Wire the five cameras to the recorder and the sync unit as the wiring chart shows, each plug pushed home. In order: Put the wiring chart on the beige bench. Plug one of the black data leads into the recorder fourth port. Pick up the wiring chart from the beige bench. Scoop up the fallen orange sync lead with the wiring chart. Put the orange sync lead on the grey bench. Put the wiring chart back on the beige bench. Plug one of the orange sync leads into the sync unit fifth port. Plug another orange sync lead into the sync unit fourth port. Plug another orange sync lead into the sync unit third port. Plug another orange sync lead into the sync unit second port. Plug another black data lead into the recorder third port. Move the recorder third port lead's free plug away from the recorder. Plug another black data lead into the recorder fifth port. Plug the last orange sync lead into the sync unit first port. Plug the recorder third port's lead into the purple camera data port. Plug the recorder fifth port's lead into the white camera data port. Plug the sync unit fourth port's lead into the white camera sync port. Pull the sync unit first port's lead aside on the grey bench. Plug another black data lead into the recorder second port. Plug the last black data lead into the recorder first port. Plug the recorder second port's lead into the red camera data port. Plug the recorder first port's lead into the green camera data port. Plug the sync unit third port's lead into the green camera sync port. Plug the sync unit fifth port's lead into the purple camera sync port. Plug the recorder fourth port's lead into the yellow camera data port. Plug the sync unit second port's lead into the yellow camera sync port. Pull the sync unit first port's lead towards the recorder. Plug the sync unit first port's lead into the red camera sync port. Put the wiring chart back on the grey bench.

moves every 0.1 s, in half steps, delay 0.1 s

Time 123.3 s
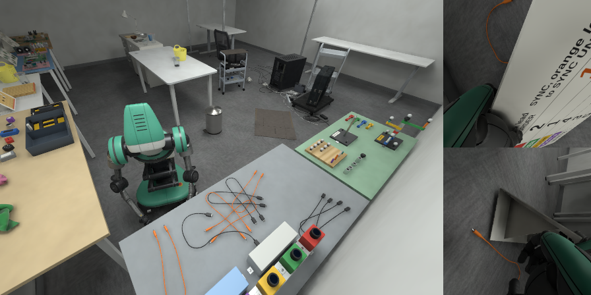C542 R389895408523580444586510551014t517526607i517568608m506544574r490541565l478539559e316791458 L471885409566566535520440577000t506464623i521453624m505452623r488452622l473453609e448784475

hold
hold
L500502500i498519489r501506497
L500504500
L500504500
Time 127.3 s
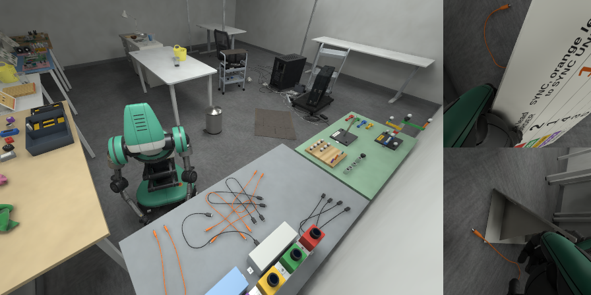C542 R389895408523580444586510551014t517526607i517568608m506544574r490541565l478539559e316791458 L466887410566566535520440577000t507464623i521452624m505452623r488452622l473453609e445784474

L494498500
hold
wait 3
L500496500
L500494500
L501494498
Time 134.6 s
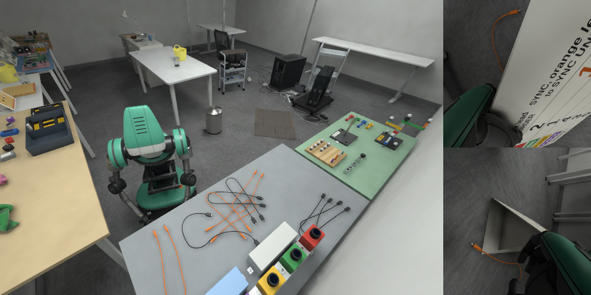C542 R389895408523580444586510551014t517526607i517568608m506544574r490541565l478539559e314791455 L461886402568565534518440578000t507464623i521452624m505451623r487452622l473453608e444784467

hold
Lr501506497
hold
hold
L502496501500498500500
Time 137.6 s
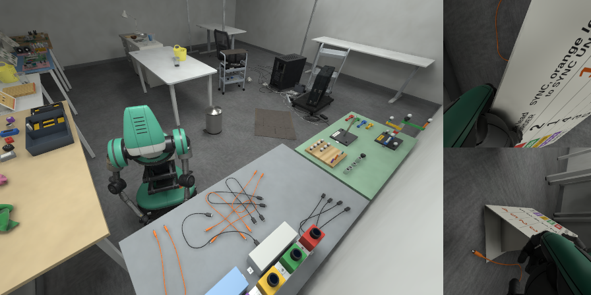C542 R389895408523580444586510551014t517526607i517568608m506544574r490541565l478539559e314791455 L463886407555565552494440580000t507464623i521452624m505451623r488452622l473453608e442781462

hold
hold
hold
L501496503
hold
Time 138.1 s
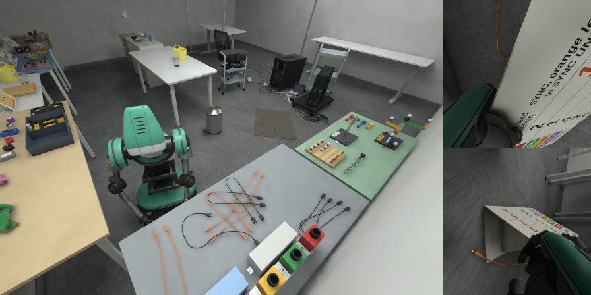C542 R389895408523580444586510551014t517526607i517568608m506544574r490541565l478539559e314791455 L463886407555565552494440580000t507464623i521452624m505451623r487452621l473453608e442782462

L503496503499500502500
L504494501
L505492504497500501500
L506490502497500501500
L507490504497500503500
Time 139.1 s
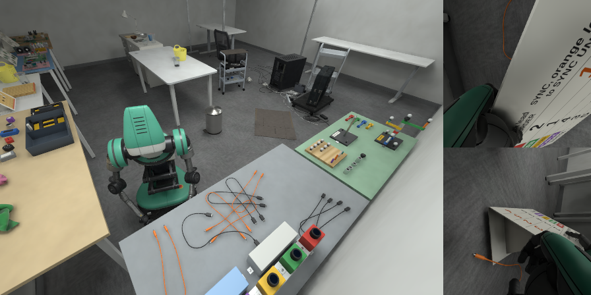C542 R389895408523580444586510551014t517526607i517568608m506544574r490541565l478539559e314791455 L467882408552571548497445584000t507464623i521452624m505451623r487452621l473453608e451786473

L513484506494498505500
L513484504494500505500
L513486504494500505500t507467484m500507496r502507497l501501500
L513484504494500505500
L513484506494500505500
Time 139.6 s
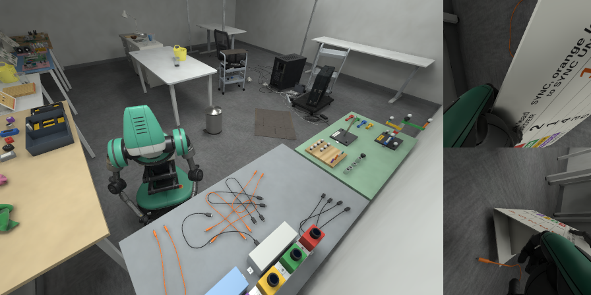C542 R389895408523580444586510551014t517526607i517568608m506544574r490541565l478539559e314791455 L470879409549575544499450587000t507464623i521452624m505452623r488452621l473453608e456788481

L513484504494500505500
L515486505494500505500
L514484502492500504500
L514484502492500504500
L511486504494500505500
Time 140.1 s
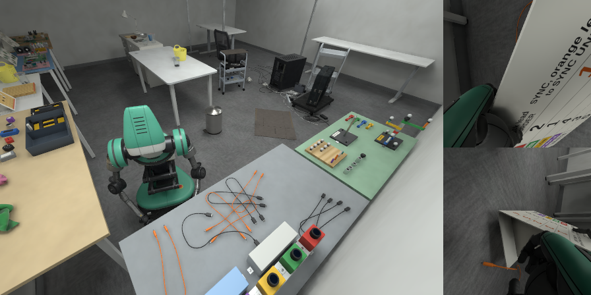C542 R389895408523580444586510551014t517526607i517568608m506544574r490541565l478539559e314791455 L474875410547579539501455589000t507464623i521452624m505452623r488452622l473453609e461788487

L511488504494502505500
L510488503494502505500
hold
L503494499
hold
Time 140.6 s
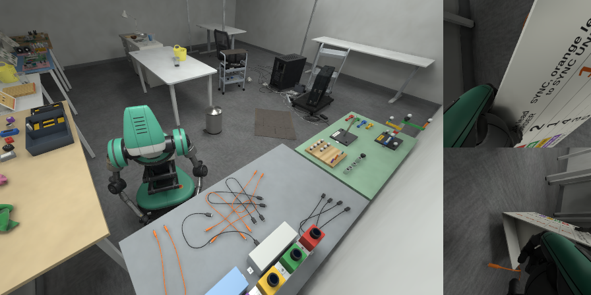C542 R389895408523580444586510551014t517526607i517568608m506544574r490541565l478539559e314791455 L476873410545582535503459591000t507464623i521452624m505452623r488452622l473453609e465788491

hold
hold
hold
hold
hold
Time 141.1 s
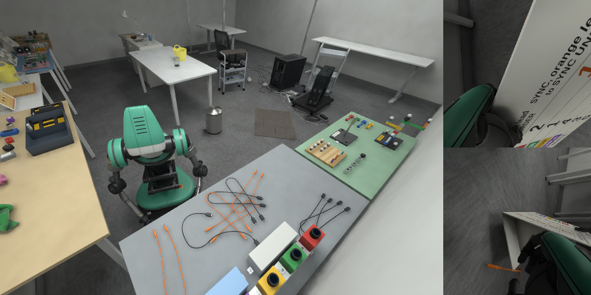C542 R389895408523580444586510551014t517526607i517568608m506544574r490541565l478539559e314791455 L476873410545582535503459591000t507464623i521452624m505452623r488452622l473453609e465788491

hold
hold
hold
hold
hold
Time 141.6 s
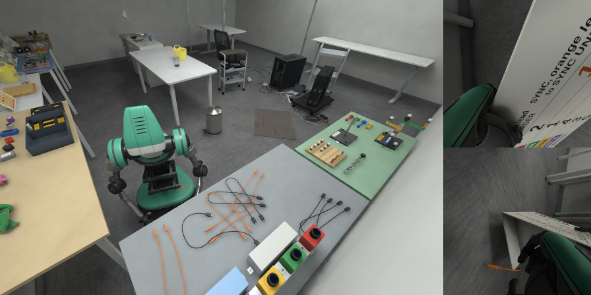C542 R389895408523580444586510551014t517526607i517568608m506544574r490541565l478539559e314791455 L476873410545582535503459591000t507464623i521452624m505452623r488452622l473453609e465788491

hold
hold
hold
hold
R500494500 L499496504496500501500
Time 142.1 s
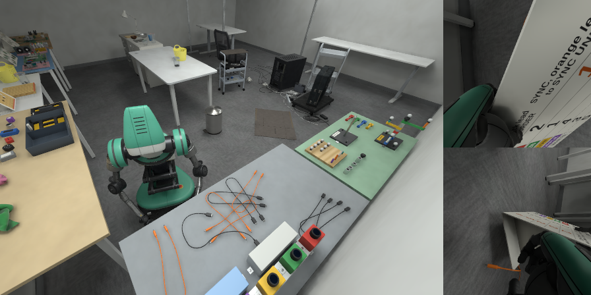C542 R389895408523580444586510551014t517526607i517568608m506544574r490541565l478539559e314791455 L476873410545582535503459591000t507464623i521452624m505452623r488452622l473453609e465788491

R500488500 L497496510492502500500
R500482500 L498496512489506496500
R502482501 L499498510487508496500
R500482500 L502498507484508497500
R499484502 L506498508484510499500
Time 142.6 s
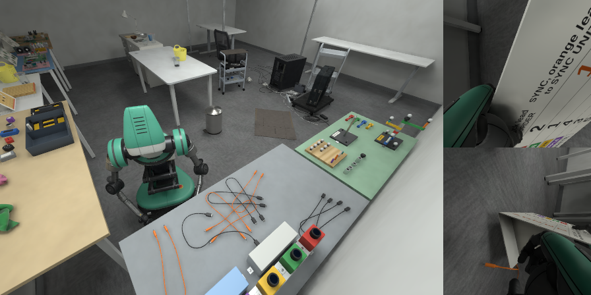C542 R389892408523580444586510550014t517526607i517568608m506544574r490541565l478539559e311790454 L476873412548584527505467594000t507464623i521452624m505452623r488452622l473453609e466788496

R499484502 L508498507485510502500
R501484503 L509498505484510504500
R500482500 L512498502484510504500
R500482500 L514496502486510504500
R500482500 L515494500488510505500
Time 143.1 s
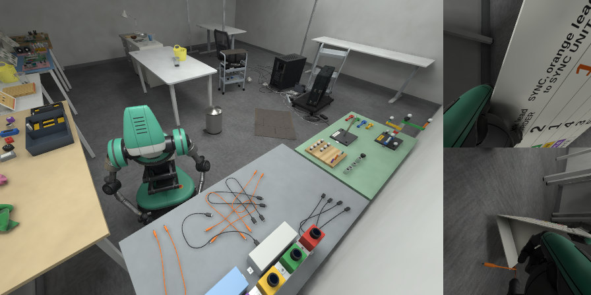C542 R389888408523580444586510551014t517526607i517568608m506544574r490541565l478539559e307788452 L479873412549587511514480597000t507464623i521452624m505452623r488452622l473452609e469787504

R500484500 L515492500490508505500
R500484500 L512490502492504506500
R500484500 L513486500494502506500
R500484500 L509486499496502505500r501506497
R500484500 L508488496499502504500
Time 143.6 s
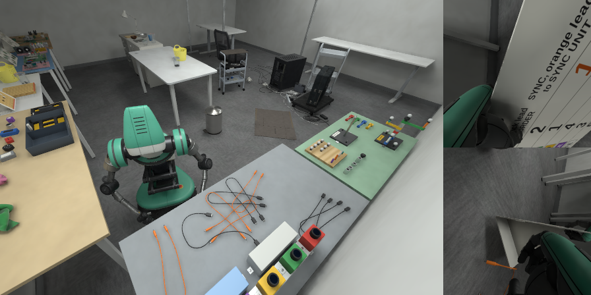C542 R389884408523580444586511551014t517526607i517568608m506544574r490541565l478539559e304786451 L482871412545589502519488597000t507464623i521452624m505452623r488452622l473452609e473784507

R500488500
hold
hold
hold
Rt500498500i500503500 L497494501
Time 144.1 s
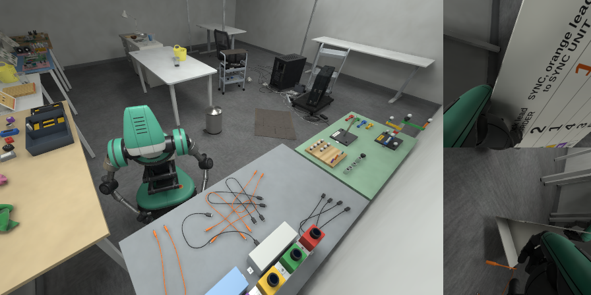C542 R389883408523580444586510551014t517526607i517568608m506544574r490541565l478539559e302786451 L482871411544590502520488597000t507464623i521452624m505452623r488452622l473452609e475783507

R502498501t499492501i499508500 L497490501
R504494501t499490501i499509499 L499486502
R506490502499498502500t499493500 L499484502497500501500
R506488502 L499482502
R508486502497498501500i500501500 L499480502497502503500
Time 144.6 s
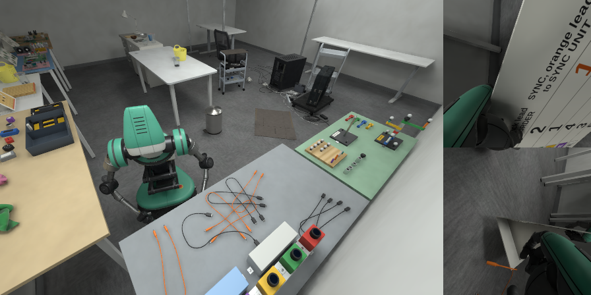C542 R390881408523580444585511551028t516517607i516576607m506544574r490541565l478539559e302786451 L482868412544590501520489597000t507464623i521452624m505452623r488452622l473452609e476783508

R510484503497498501500 L499476502
R510482501497496501500 L499474504
R512480502497496503500 L499470504497500503500e520486510
R511480504e499502504 L499468502
R513478504497498503500 L501468503496500505500
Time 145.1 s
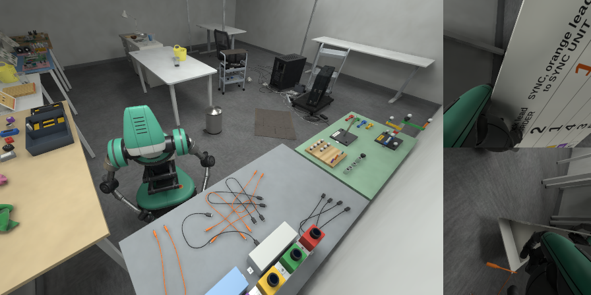C542 R392878409523579443584514553028t516517607i516577607m506544574r490541565l478539559e302786453 L482862412542591499521491597000t507464623i521452624m505452623r488452622l473452609e479780511

R515478500497496503500 L499466502496502505500
R514478502497496503500 L501466504
R514476502497496503500 L501464503497502503500
R513476504497496503500 L501464503496500505500
R516476503497496503500 L501464503496500505500
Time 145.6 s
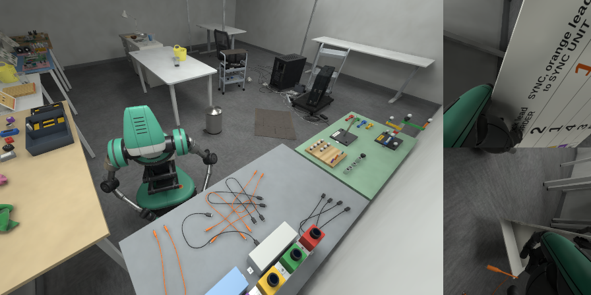C542 R396872409522578442582518555028t516517607i516577607m506544574r490541565l478539559e302787455 L482854413540592496523494597000t507464623i521452624m505452623r488452622l473452609e484776514

R514478502 L499466504497500503500
R512478502497498503500 L499466502497502503500m500506497l502502499
R511478504495496503500 L499466502497502503500
R512478502 L499466502497502503500
R512480502497496501500 L499470502496500505500
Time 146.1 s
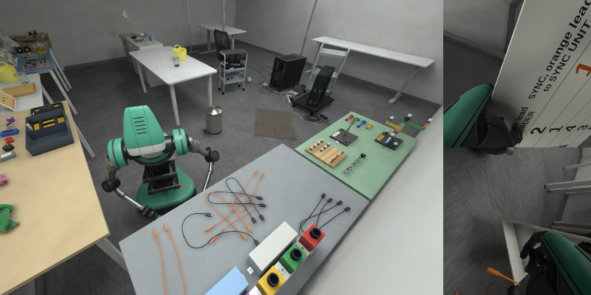C542 R399867410522577440579521557028t516517607i516577607m506544574r490541565l478539559e303788457 L482846413537593493524497597000t507464623i521452624m505452623r488452622l474452609e487772517

R512482502497498501500 L500472500
R511484504497498501500 L500474500497500503500
R510486503497498501500 L499476502
R506488502 L499480502497502501500
R504490501497498501500 L499484502
